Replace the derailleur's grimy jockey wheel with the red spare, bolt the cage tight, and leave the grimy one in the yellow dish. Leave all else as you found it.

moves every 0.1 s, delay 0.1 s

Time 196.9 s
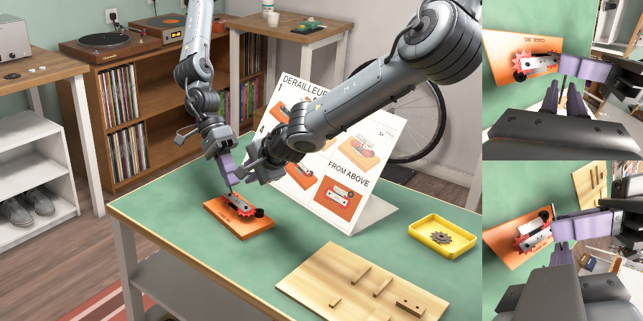C529 R497648486536571439536429439003e475548585 L505646495464571561463429560020e573544417

L500500500
L500500500500500500480
hold
hold
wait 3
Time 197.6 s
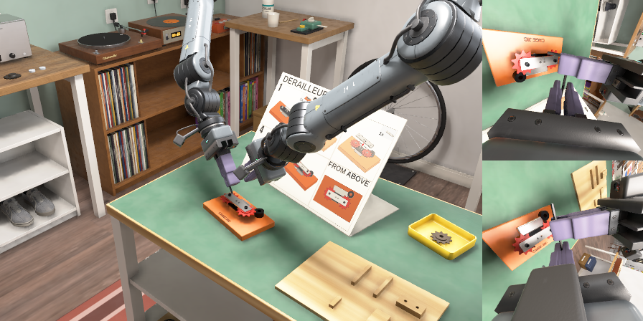C529 R497648486536571439536429439003e475548585 L505646495463571561463429560005e573545418

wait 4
R500500500500500500517
hold
hold
hold
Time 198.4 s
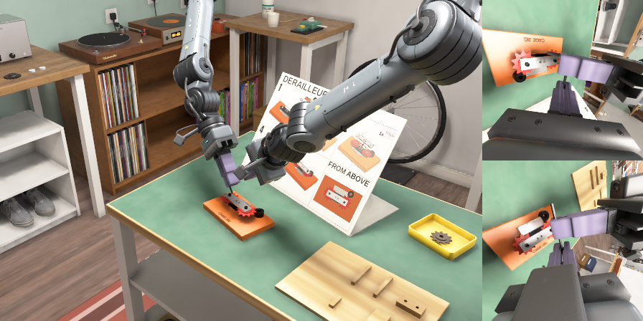C529 R497648486536571440536429439014e475548585 L505646495463571561463429560003e573545418

hold
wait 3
R498497503
R496493507 L500500499
R491489514502500501500 L502501495500498498500
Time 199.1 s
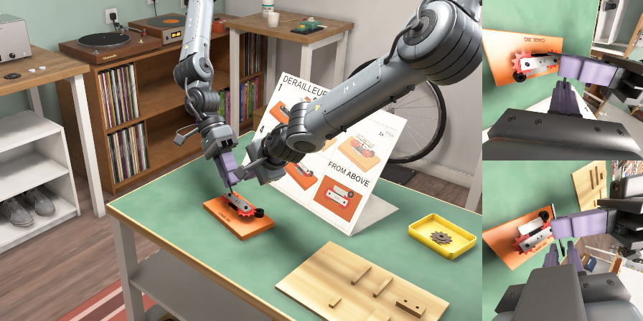C529 R497647486536571439536429439020e475548586 L505646495464571561463429560003e573545418

R487487521505500503540 L506502488500495494500
R480490533512500507540e483478518 L515505474500488487500
R474495543518500511540 L522509460499481480500
R470498549523500513540 L527511451498476477500
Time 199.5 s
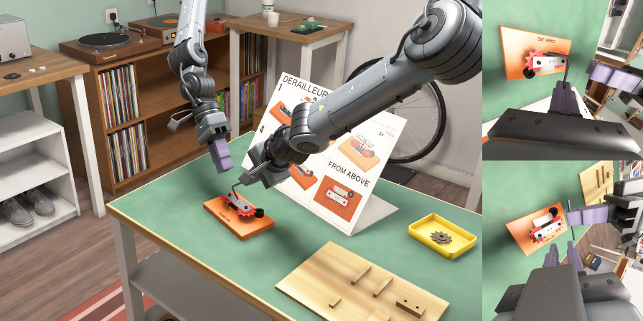C529 R491642496532578447540438433020e470541593 L508647489465574557450434556003e576543415

R469500554526500514540 L530511448498473476500
R467499555526499515540 L530512446497471477500
R469499552525499515540 L530511446496471479500
R476499539520500512526 L530511447495470480500e516490491
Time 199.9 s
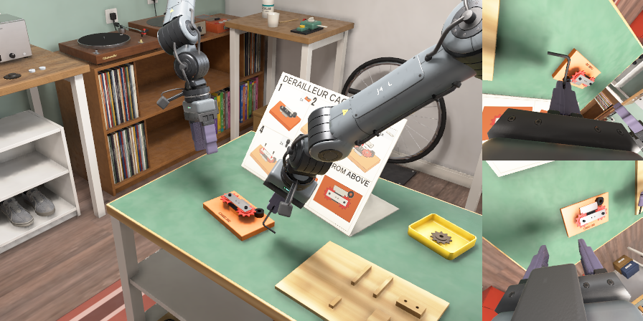C529 R477642519513597479550475417067e464532596 L521652466474587542413460529003e586539409

R485499525513500507500 L530511446494469481500e514491492
R492500513507500503500 L529510446494468483500e514493494
L530510448493468484500
L528510449492470487500
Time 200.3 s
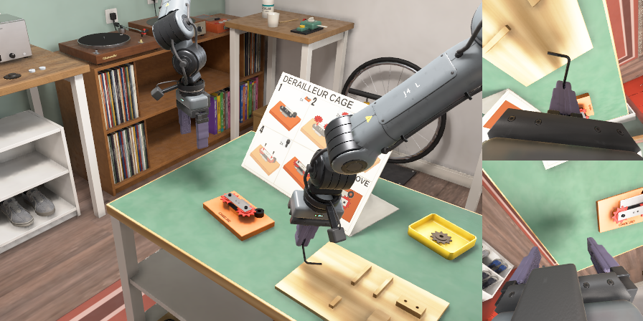C529 R469641532501600499551499414093e462530594 L534657442484596525402488485003e593536406

R500500500 L526509452492471489500
L525508455492472490500
L523507460492474492500
L517505470493481495500
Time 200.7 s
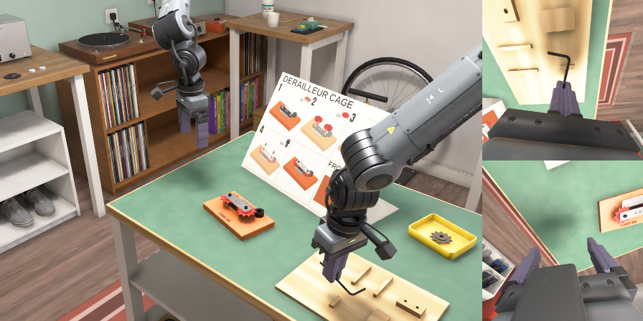C529 R469641532501600500551500414093e462530594 L548661418496600507421501439003e599535405

L511504480495488497500
L505502490498494498500
hold
hold
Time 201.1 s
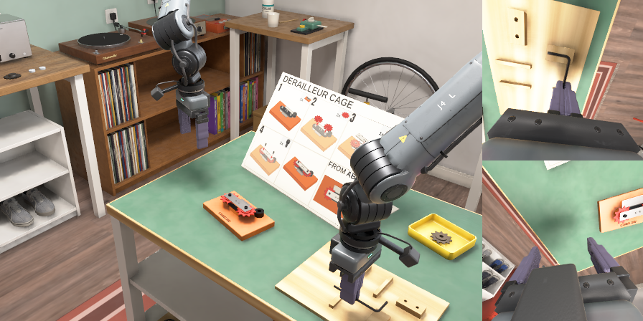C529 R469641532501600500551500414093e462530594 L552663411500600501432500427003e600535405

hold
L500504500
L500508500
L500513501
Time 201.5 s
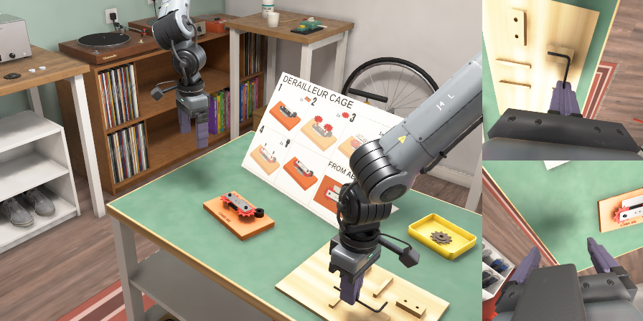C529 R469641532501600500551500414093e462530594 L552663410500600500432500427003e600536406

L499516501
L499514501499500500500
L500510500
L501506499
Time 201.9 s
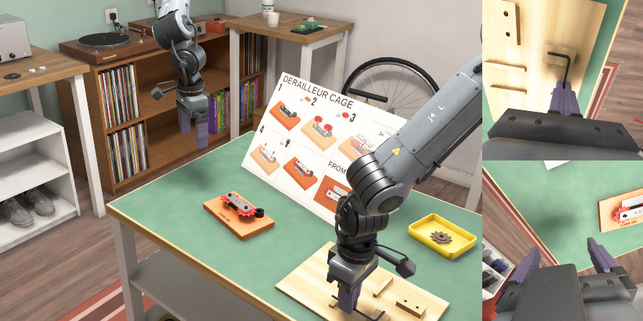C529 R469641532501600500551500414093e462530594 L552669411500600500432500427003e597540408

L500503500
hold
hold
hold
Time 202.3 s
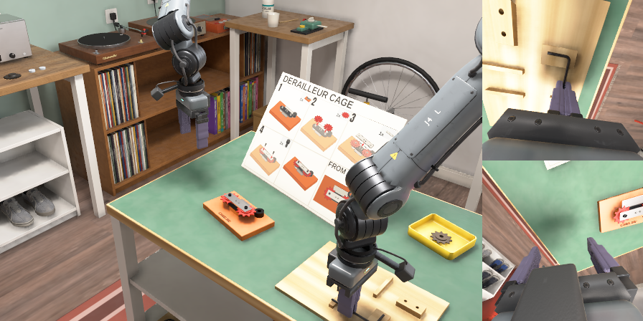C529 R469641532501600500551500414093e462530594 L552671411500600500432500427003e596541409

L500500500500500500513
hold
hold
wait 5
L500497499
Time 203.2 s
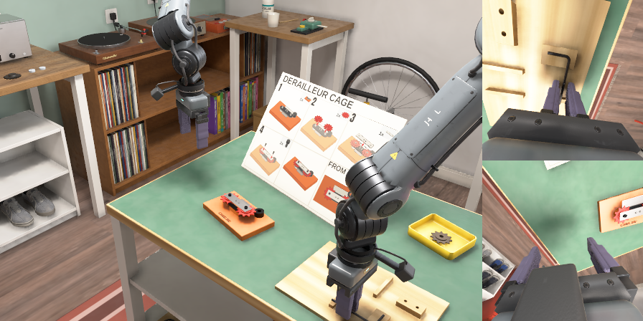C529 R469641532501600500551500414093e462530594 L552671411500600500432500427016e596541409

L500492499
L501484498e506488490
L502478497500500500540
L506471491500500500540
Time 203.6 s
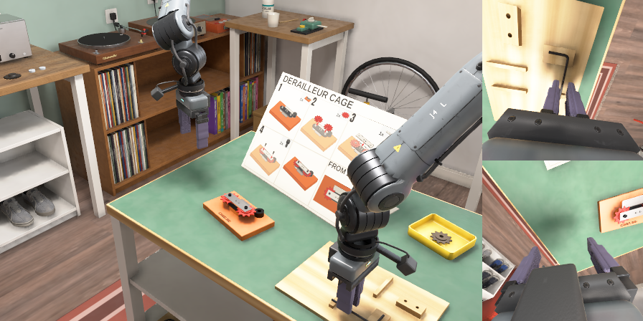C529 R469641532501600500551500414093e462530594 L552666410500600500432500427016e598538407

L509465485500500500540
L512462481500500500540
L511464481501500500540
L508473485501500500540
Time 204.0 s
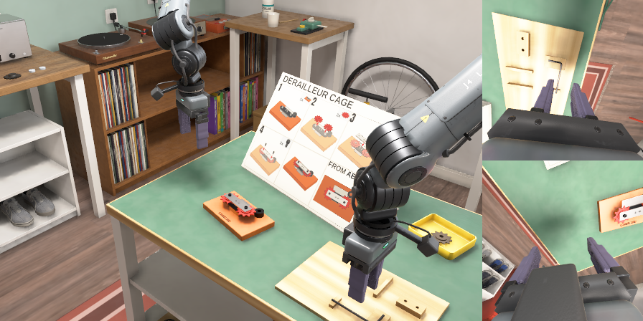C529 R469641532501600500551500414093e462530594 L556650404499600499432499427042e606527401

L506483491500500500540
L503492497500500500538
L500498499
hold
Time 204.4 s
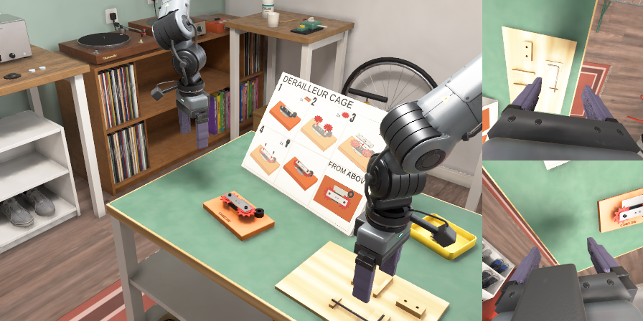C529 R469641532501600500551500414093e462530594 L559644400500600500432500427085e611521398

hold
hold
hold
hold
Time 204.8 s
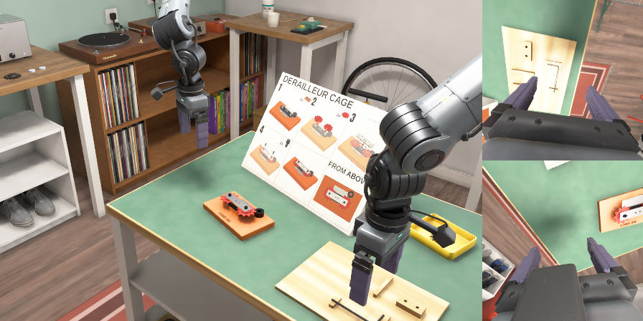C529 R469641532501600500551500414093e462530594 L558644400500600500432500427094e611521398

hold
hold
hold
hold
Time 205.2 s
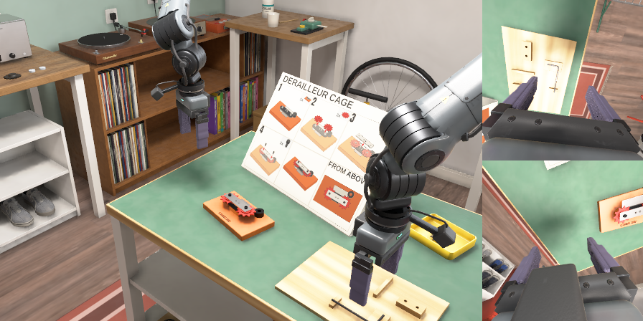C529 R469641532501600500551500414093e462530594 L558644400500600500432500427094e611521398

done
